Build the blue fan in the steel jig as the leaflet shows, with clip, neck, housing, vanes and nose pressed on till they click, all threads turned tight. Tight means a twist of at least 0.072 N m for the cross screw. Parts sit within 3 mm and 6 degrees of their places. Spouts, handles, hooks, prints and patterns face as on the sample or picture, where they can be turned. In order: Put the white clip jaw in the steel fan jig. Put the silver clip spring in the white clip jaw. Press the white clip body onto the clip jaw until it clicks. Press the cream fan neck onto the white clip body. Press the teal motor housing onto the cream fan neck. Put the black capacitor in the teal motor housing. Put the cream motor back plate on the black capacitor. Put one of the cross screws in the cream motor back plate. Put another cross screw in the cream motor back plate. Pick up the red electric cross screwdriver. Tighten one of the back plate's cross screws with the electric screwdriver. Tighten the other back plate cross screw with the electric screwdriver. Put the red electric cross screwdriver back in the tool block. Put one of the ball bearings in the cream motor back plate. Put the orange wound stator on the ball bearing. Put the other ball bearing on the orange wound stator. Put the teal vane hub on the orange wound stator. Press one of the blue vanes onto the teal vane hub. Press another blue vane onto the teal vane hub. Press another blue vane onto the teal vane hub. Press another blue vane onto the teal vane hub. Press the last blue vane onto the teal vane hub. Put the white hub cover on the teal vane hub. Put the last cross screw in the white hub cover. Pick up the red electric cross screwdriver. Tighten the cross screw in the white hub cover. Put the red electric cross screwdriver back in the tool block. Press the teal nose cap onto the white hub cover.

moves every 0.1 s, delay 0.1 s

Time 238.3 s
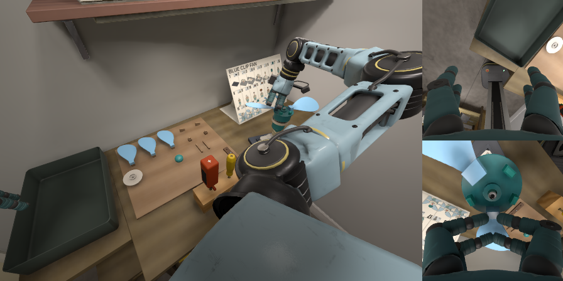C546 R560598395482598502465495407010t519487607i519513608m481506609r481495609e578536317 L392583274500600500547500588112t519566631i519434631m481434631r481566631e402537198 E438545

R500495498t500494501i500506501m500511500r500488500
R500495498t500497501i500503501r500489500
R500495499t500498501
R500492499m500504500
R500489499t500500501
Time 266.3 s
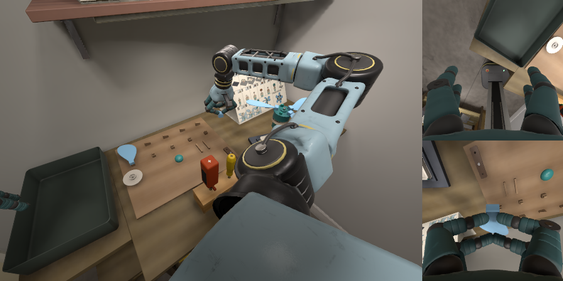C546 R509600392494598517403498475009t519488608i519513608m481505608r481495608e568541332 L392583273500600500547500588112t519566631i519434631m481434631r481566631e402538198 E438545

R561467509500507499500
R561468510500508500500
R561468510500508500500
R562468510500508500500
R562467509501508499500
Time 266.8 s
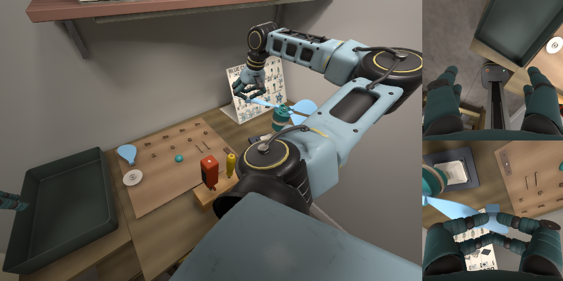C546 R536587397495598517401498486009t519488608i519513608m481505608r481495608e576537321 L392583273500600500547500588112t519566631i519434631m481434631r481566631e402538198 E438545

R562468509501508499500
R562470509501507499500
R560476510500507500500
R553492509500507500500
R544511507500507499500
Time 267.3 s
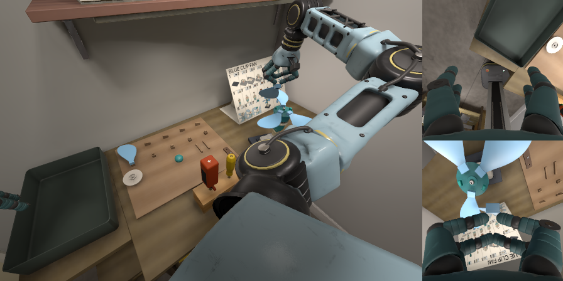C546 R565574402497598518400497498009t519488608i519513608m481505608r481495608e578535318 L391583274500600500547500588112t519566631i519434631m481434631r481566631e402538198 E438545

R530533504501506499500
R517547502501505499500
R507546500
R502536499
R500520498
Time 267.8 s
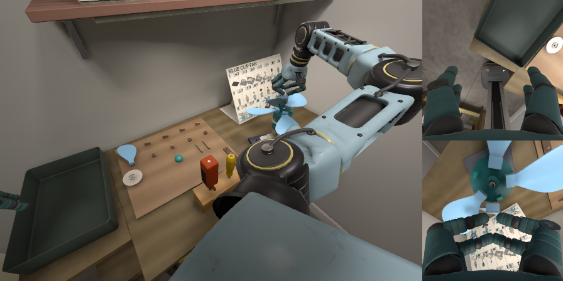C546 R573589403499598519400498504009t519488608i519513608m481505608r481495608e579539317 L391583273500600500547500588112t519566631i519434631m481434631r481566631e402538198 E438545

hold
hold
hold
R496498502
R492498506
R489498509500499500500t500507496i500488491
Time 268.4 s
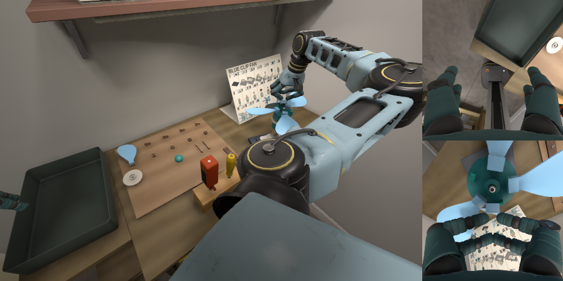C546 R572593404499598519400498504009t519488608i519513608m481505608r481495608e580540317 L391583273500600500547500588112t519566631i519434631m481434631r481566631e402538198 E438545

R487498510
R485498510500497500500
R481498511500496500500
R473499513501494500500
R466501516501492500500
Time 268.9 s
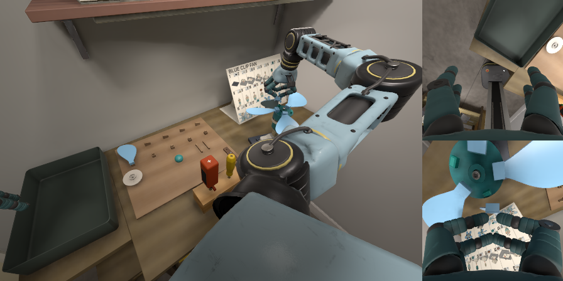C546 R566592408498598518400498501009t519487609i519513608m481505608r481495608e577541322 L391583273500600500547500588112t519566631i519434631m481434631r481566631e402538198 E438545

R459502517501491500500
R455504516500490500500
R453506514500490500500
R453508512501490500500
R453510510501489501500
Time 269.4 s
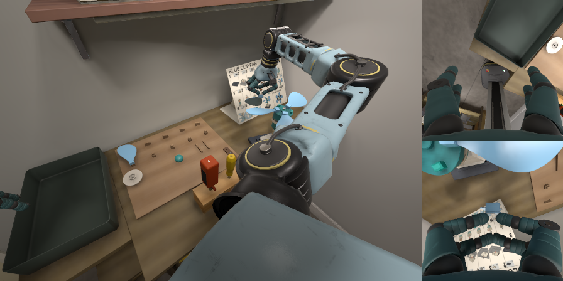C546 R549594416496598518401498488009t519487609i519513608m481505608r481495608e570543331 L391583273500600500547500588112t519566631i519434631m481434631r481566631e402538198 E438545

R453511508501489501500
R453513506500490501500
R453515504500490500500
R454517503500490500500
R453517502501490500500
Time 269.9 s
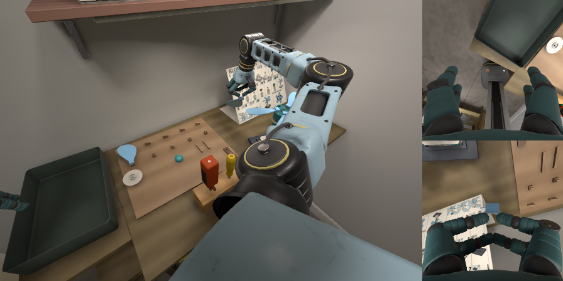C546 R528600420493598517404498473009t519487609i519513608m481505608r481495608e561548339 L392583273500600500547500588112t519566631i519434631m481434631r481566631e402538198 E438545

R454516502501490500500
R454516502501490501500
R454516502500489501500
R453517502500489501500
R453517502500490500500
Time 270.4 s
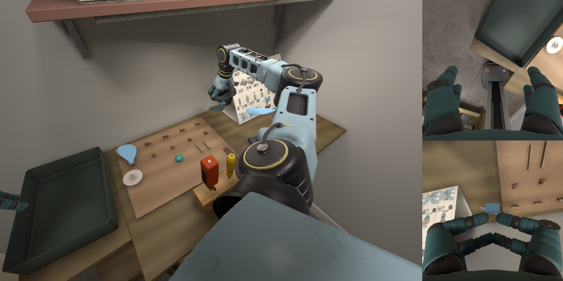C546 R506608422490598516410498457009t519487609i519513608m481505608r481495608e548555347 L392583273500600500547500588112t519566631i519434631m481434631r481566631e402538198 E438545

R454517503501491500500
R458517502501494500500
R463517501501496500500
R473516500
R483514500
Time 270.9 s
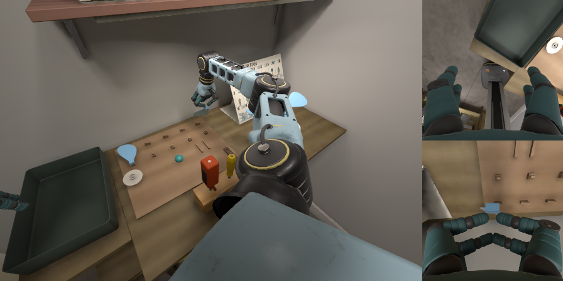C546 R489615423489598515415498448009t519487609i519513608m481505608r481495608e537561350 L392583273500600500547500588112t519566631i519434631m481434631r481566631e402537197 E438545

R492509499
hold
hold
hold
hold
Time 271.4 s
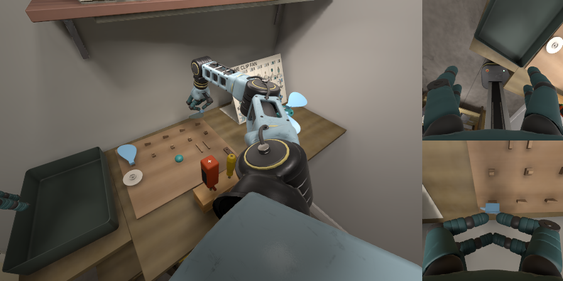C546 R484620424489598515415498447009t519487609i519513608m481505608r481495608e532563351 L392583273500600500547500588112t519566631i519434631m481434631r481566631e402537198 E438545

hold
R500505500
R499511500
R499517500
R500518498
R503518494
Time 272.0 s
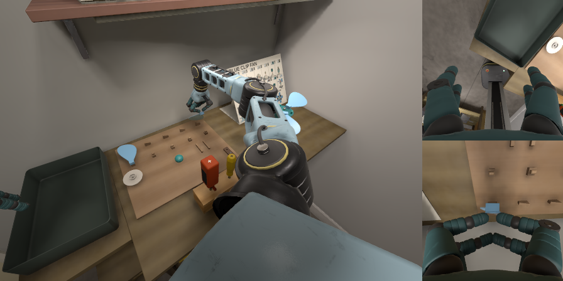C546 R484624424489598515415498447009t519487609i519513608m481505608r481495608e531564351 L392583273500600500547500588112t519566631i519434631m481434631r481566631e402537198 E438545

R506517490
R508516487
R508516487
R508517488
R508517489
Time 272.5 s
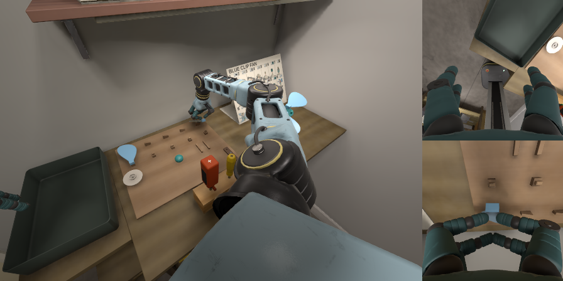C546 R486632421489598515415499447009t519487609i519513608m481505608r481495608e535565350 L392583273500600500547500588112t519566631i519434631m481434631r481566631e402538198 E438545

R507517489
R506515490t500508494i500489492
R505512491
R504510493
R503509495
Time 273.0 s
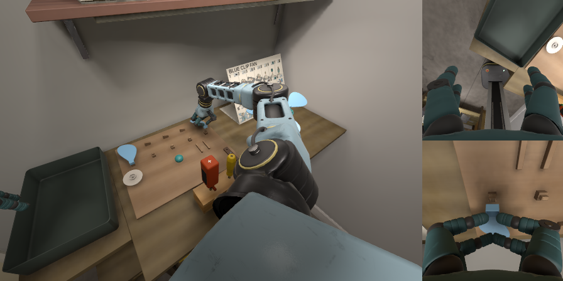C546 R489639417489598515415498447009t519487609i519513608m481505608r481495608e540565349 L392583273500600500547500588112t519566631i519434631m481434631r481566631e402538198 E438545

R502508497
R501505498
hold
hold
hold
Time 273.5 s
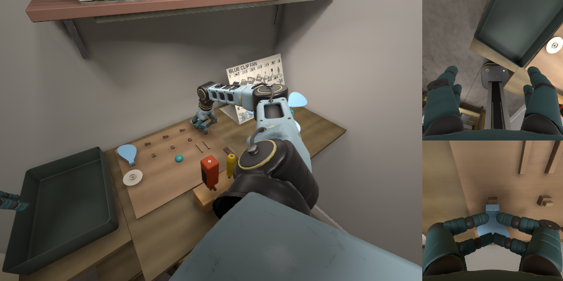C546 R489642416489598515415498447009t519488609i519513609m481505608r481495608e540565349 L392583273500600500547500588112t519566631i519434631m481434631r481566631e402538198 E438545

hold
hold
R500499498
R500500499
R500501499
R500501499
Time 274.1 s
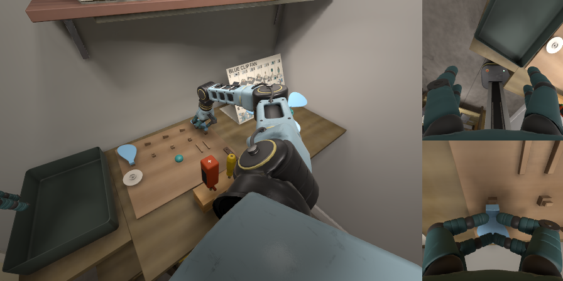C546 R489642416489598515415498447009t519488608i519513609m481505608r481495608e540565349 L392583273500600500547500588112t519566631i519434631m481434631r481566631e402538198 E438545

R500502498
R500502498
R501503498
R501503498
R501504498
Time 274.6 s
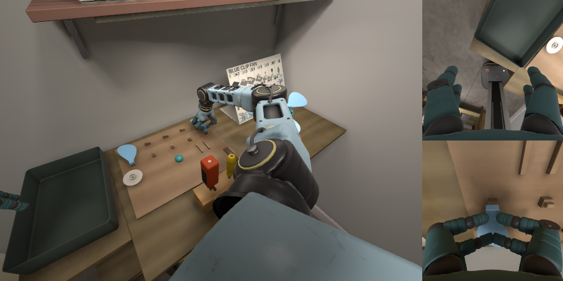C546 R489643416489598515415498447009t519488608i519513609m481505608r481495608e539566349 L392583273500600500547500588112t519566631i519434631m481434631r481566631e402538198 E438545

R501504498
R501504498
hold
R500502499
R500502499
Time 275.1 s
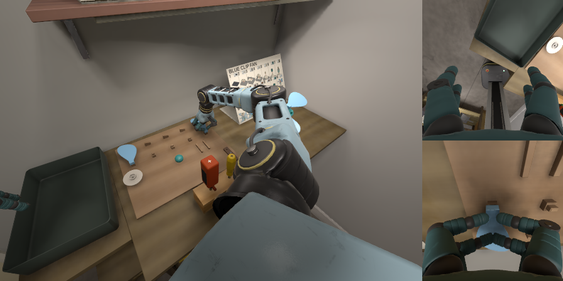C546 R489645416489598515415498447009t519488608i519513609m481505608r481495608e539567349 L392583273500600500547500588112t519566631i519434631m481434631r481566631e402538198 E438545

hold
R500499499
hold
hold
hold
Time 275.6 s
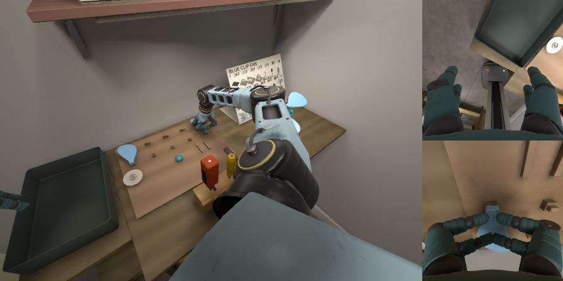C546 R489645416489598515415498447009t519488608i519513608m481505608r481495608e539567349 L392583273500600500547500588112t519566631i519434631m481434631r481566631e402538198 E438545

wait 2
Rt500505496i500492494m500493494r500507494
R501498498t500502499i500498499m500498499r500502499
Rt500499500i500501500m500501500r500499500
Rt500496500i500504500m500503500r500497500
Rt500494500i500506500m500506499r500494499
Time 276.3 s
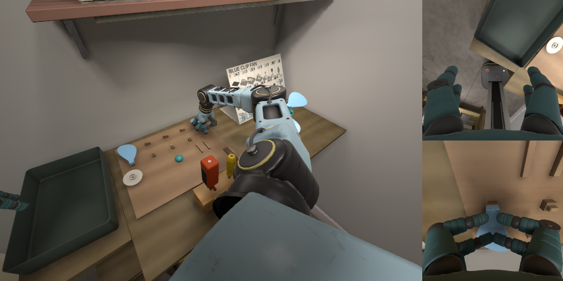C546 R489645416489598515415498447010t519487608i519513609m481507609r481494609e539566349 L392583273500600500547500588112t519566631i519434631m481434631r481566631e402538198 E438545

Rt500494500i500506500m500511500r500488500
Ri500503500
Rm500508501
hold
hold
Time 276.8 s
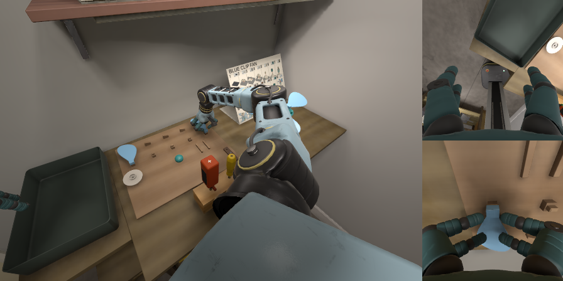C546 R489645416489598515415498447022t519481608i519519609m481518609r481482609e539566349 L392583273500600500547500588112t519566631i519434631m481434631r481566631e402538198 E438545

Rt500500501
hold
R500501499499500498500
R500502499498500497500
R499503499
R500503499
R500502498
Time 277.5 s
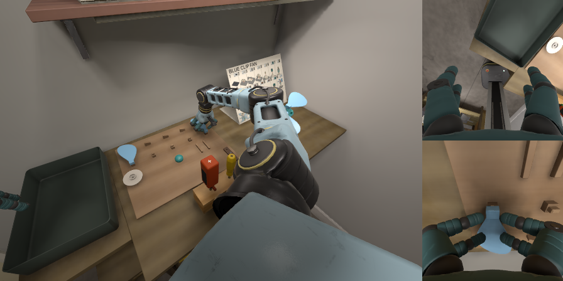C546 R489646416491599513415499447022t519481609i519519609m481519609r481481609e537568349 L392583273500600500547500588112t519566631i519434631m481434631r481566631e402538198 E438545

hold
hold
hold
Rt500505500i500495501m500495500r500505500
hold
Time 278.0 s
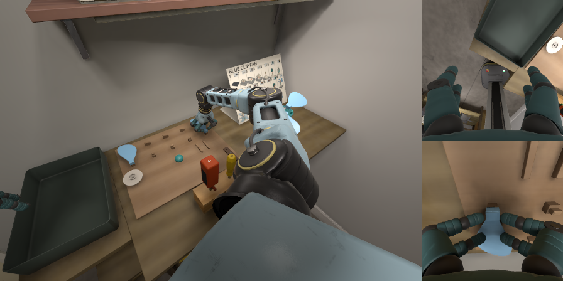C546 R489647416491599513415500447022t519481609i519519609m481519609r481481609e537568349 L392583273500600500547500588112t519566631i519434631m481434631r481566631e402538198 E438545

Rt500505499i500495500m500495500r500505500
Rt500500499i500501500m500495500r500505500
Ri500501499m500495500r500505500
Rm500495500r500505500
Rm500495500r500505500
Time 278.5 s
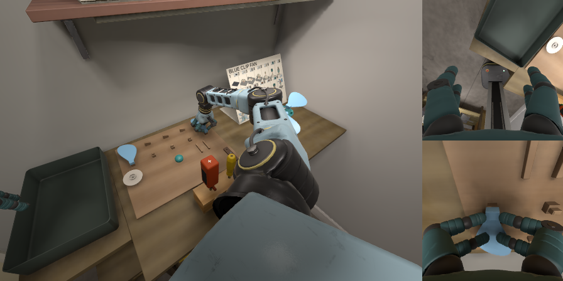C546 R489647416491599513415500447017t519484609i519517610m481512609r481488609e537568349 L392583273500600500547500588112t519566631i519434631m481434631r481566631e402538198 E438545

Rm500495500r500505500
Rm500495500r500505500
Rt500501500i500497499m500498499r500502499
Rt500504497i500493496m500495495r500505495
Rt500507495i500489492m500491491r500509491
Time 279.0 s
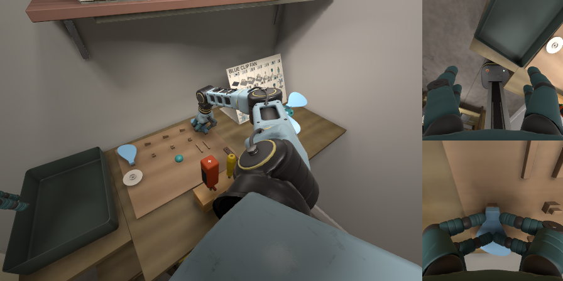C546 R489647416491599513415500447017t519484609i519517609m481507610r481493610e537568349 L392583273500600500547500588112t519566631i519434631m481434631r481566631e402538198 E438545

Rt500507495i500489493
Rt500504498i500494497m500494495r500506495
Rt500503500i500496499m500495497r500505497
Ri500495498m500494496r500506496
Rt500504499i500494498m500493496r500507496
Rt500505498i500493497m500492495r500508495
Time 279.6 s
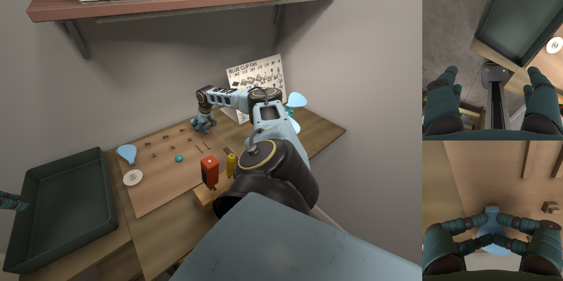C546 R489646416491599513415500447010t519487607i519513607m481506608r481495608e537568349 L392583273500600500547500588112t519566631i519434631m481434631r481566631e402538198 E438545

Ri500492496m500491494r500509494
Rt500506497i500491495r500509493
Rm500490492r500510492
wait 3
R500500499
R500499499
R500498499
R500496499
R500493499t500507495i500490493
R500489498
R501487498
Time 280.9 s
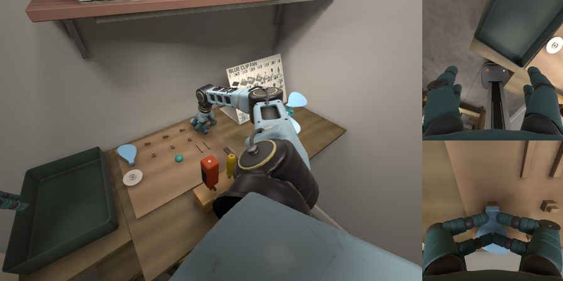C546 R489645416491599513415500447009t519487608i519513608m481505608r481495608e537568349 L392583273500600500547500588112t519566631i519434631m481434631r481566631e402538198 E438545

R501487499
R501490499
hold
hold
hold
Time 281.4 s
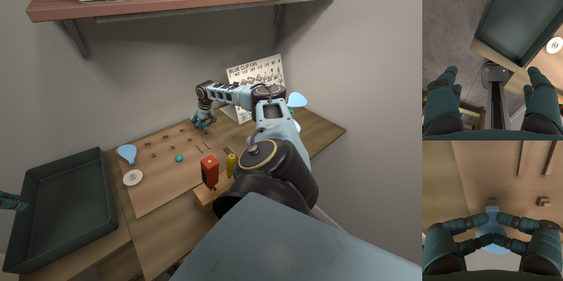C546 R489641416491599513415500447009t519487608i519513608m481505608r481495608e539566349 L392583273500600500547500588112t519566631i519434631m481434631r481566631e402538198 E438545

R501489498
R503478499
R509462500500501500500
R518452501
R531450502500502501500
R543453503500503501500
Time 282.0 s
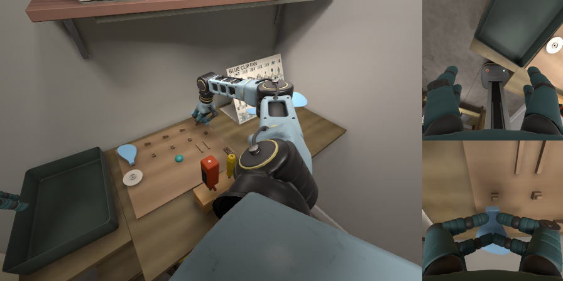C546 R492630416491599513415500448009t519487608i519513608m481505608r481495608e543562349 L392583273500600500547500588112t519566631i519434631m481434631r481566631e402537198 E438545

R553461505500503501500
R558468505500503501500
R562473503500503501500
R563474500
R563474495500502501500
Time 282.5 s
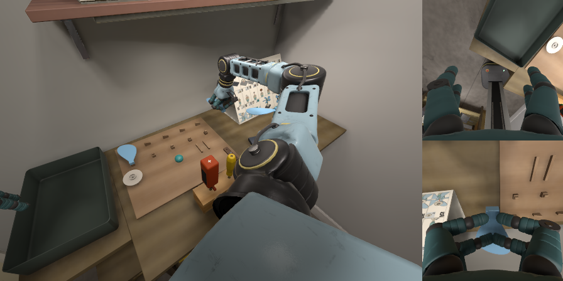C546 R513614418490599514413498451009t519487608i519513608m481505608r481495608e555550343 L392583273500600500547500588112t519566631i519434631m481434631r481566631e402538198 E438545

R562474491500503501500e526481478
R561474486500503501500
R560475482500503501500
R559475477500503501500
R557476473500503501500
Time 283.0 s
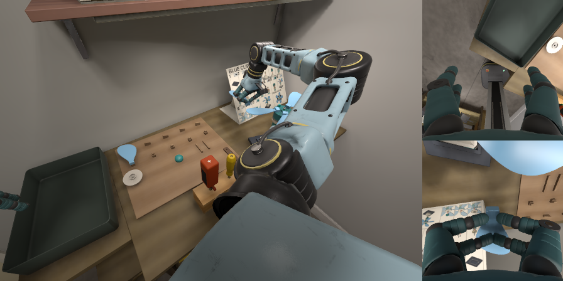C546 R540603415489598515411497455009t519487608i519513608m481505608r481495608e567540333 L392583273500600500547500588112t519566631i519434631m481434631r481566631e402538198 E438545

R554477471
R550479472500502500500
R541484477500502500500
R530489483t500506496i500489492
R517495490
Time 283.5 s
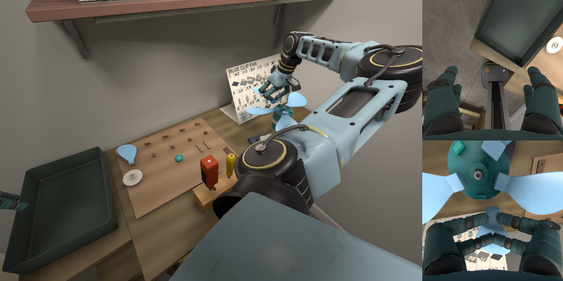C546 R562594404488598516409496458009t519487608i519513608m481505608r481495608e577535319 L391583273500600500547500588112t519566631i519434631m481434631r481566631e402538198 E438545

hold
hold
hold
hold
hold
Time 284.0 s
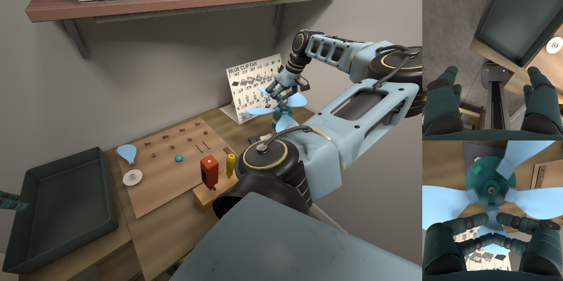C546 R567593402488598516409496459009t519487608i519513608m481505608r481495608e578535316 L391583273500600500547500588112t519566631i519434631m481434631r481566631e402538198 E438545

R501501499
R501504499500499500500
R500506499
R500506498
R500506498
R501506498
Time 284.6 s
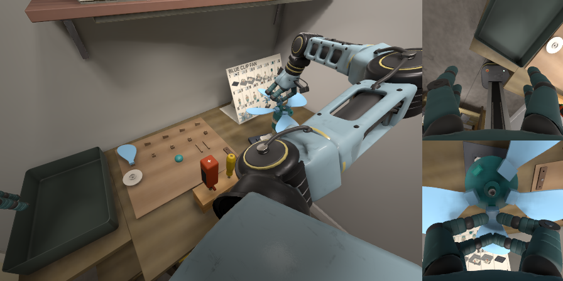C546 R567595402488598516409496458009t519487608i519513608m481505608r481495608e578535316 L391583273500600500547500588112t519566631i519434631m481434631r481566631e402538198 E438545

R500506499
R500506499
R500506499
R501506498
R501506498
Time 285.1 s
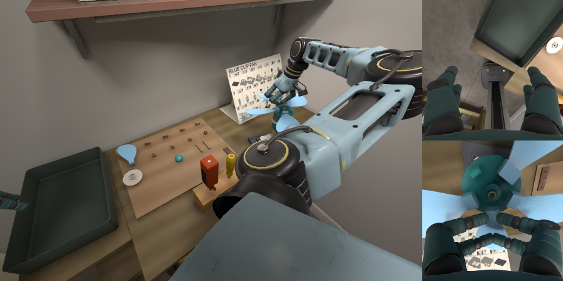C546 R567598402488598516409496458009t519487608i519513608m481505608r481495608e579536317 L391583273500600500547500588112t519566631i519434631m481434631r481566631e402538198 E438545

R501507499
R501509499
R501510499
R501511499
R501512499
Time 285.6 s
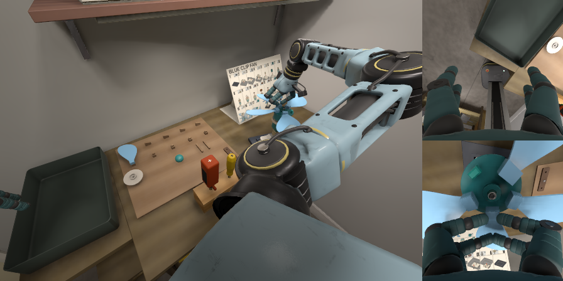C545 R567599402489598515409496458010t519487606i519513607m481505608r481495608e579537318 L392583274500600500547500588112t519566631i519434631m481434631r481566631e403538199 E438545

R501513499
R501514499
R502515499
R502501501500500500500
R502501500
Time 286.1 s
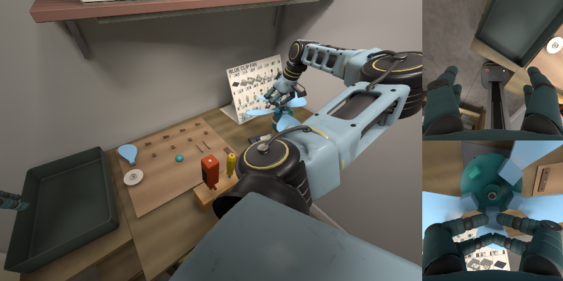C545 R567599403489598515410497458010t519487606i519513606m481505608r481495608e579537319 L392584274500600500547500588112t519566631i519434631m481434631r481566631e403538199 E438545

hold
hold
hold
hold
R501502499501500501500
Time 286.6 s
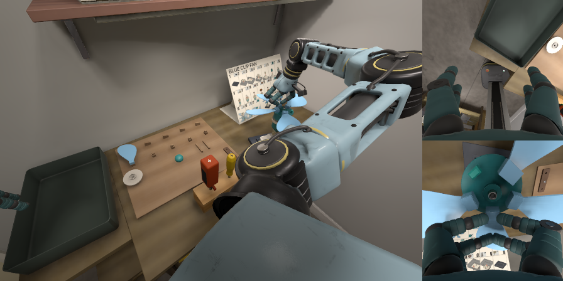C546 R567599402490598515409497458010t519487607i519513607m481505608r481495608e578536318 L392583274500600500547500588112t519566631i519434631m481434631r481566631e402538199 E438545

R501502499501501501500
R503502499501505501500 L501500499
R505502499501510501500
R506502500501513500500
R507503500501515500500
R507503500501515500500
